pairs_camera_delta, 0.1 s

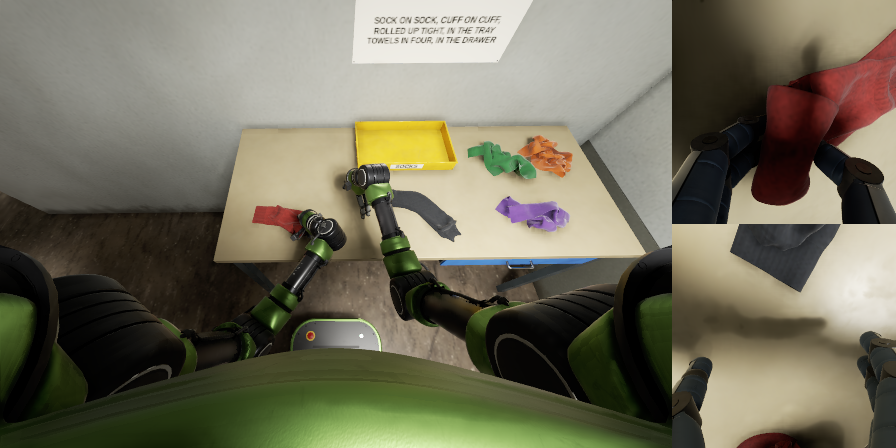R 73 -92 940, 0 45 89, 51 77 -39, 126, tips 0 -75 145, 12 74 147, -12 74 147. L -111 16 921, -24 18 95, -61 -79 -1, 10, tips 0 16 147, 12 -12 148, -12 -11 148. Base. Head 0 63. Camera 1674, 0 -45 -89

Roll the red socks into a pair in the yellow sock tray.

R: position x=+0 y=+0 z=+0 thumb thumb_x=+0 thumb_y=+0 thumb_z=+0 index index_x=+0 index_y=+0 index_z=+0 middle middle_x=+0 middle_y=+0 middle_z=+0 | L: position x=+2 y=+2 z=+0 rotation rx=+1.9 ry=-1.3 rz=+0.7 grip=-10 thumb thumb_x=+0 thumb_y=-3 thumb_z=-1 index index_x=+0 index_y=+8 index_z=-1 middle middle_x=+0 middle_y=+8 middle_z=-1 | base forward=+0 left=+0 turn_left=+0.0 | head pan=+0.1 tilt=+0.0
